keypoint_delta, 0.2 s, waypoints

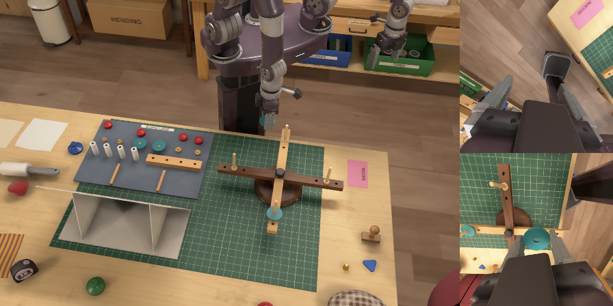R 122 1068 997, -2 100 -1, -5 0 100, 53. L 552 998 1222, 0 100 0, -91 0 -42, 94. Base. Camera 1311, -1 78 62, 100 1 0

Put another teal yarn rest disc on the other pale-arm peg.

R538500529494501509514499495 L499500501500500499500500499 B500500500
